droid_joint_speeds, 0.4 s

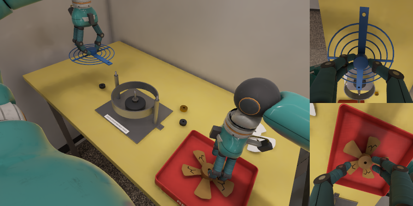R joints 117 62 -69 122 101 -93 -118, 413 -99 65, 0 0 -100, -90 -44 0, 49, tips 0 -33 146, 12 32 147, -12 33 146. L joints 11 113 35 91 -69 104 18, 436 475 182, 1 0 -100, 100 2 1, 26, tips 0 22 145, 12 -20 146, -12 -21 146. Torso joints 350. Base. Camera 111 -101 488, 58 44 -68, 65 -76 7

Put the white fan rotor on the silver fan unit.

[0.07, -0.04, -0.05, -0.77, -0.02, -0.12, -0.23, 0.60, 0.000, 0.000, 0.000, 0.000, 0.000, 0.000, 0.000, 0.000, 0.000, 0.00, 0.00, 0.00, 0.00, 0.00, 0.00, 0.00, 0.91, 0.000, 0.000, 0.000, 0.000, 0.000, 0.000, 0.000, 0.000, 0.000, 0.000, 0.000, 0.000, 0.000]
